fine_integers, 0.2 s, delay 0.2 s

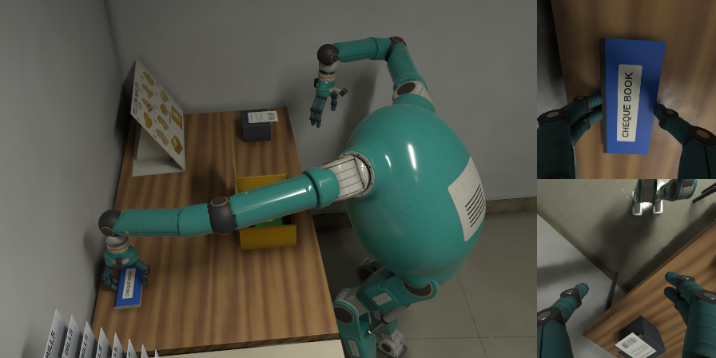R 396 -231 167, 0 1 -100, 1 100 1, 105, tips 0 -62 145, 12 60 147, -12 60 146. L 527 648 16, 1 0 -100, -76 -65 0, 66, tips 0 44 145, 12 -39 146, -12 -39 146. Base. Camera -449 1279 1238, 46 -63 -62, -82 -57 -3
39634,-23061,16702,165,31383,81,10481,0,-6167,14510,1152,6019,14657,-1151,6030,14640,52690,64762,1605,-28499,13154,-71,6615,0,4433,14527,1152,-3898,14614,-1151,-3886,14588,0,0,0

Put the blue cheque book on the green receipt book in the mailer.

39664,-23001,16729,164,31386,73,10507,0,-6189,14515,1152,6054,14651,-1152,6106,14624,51421,61619,6069,-28572,13212,42,5095,0,1952,14131,1151,-1871,14256,-1151,-2001,14286,14,-6,2
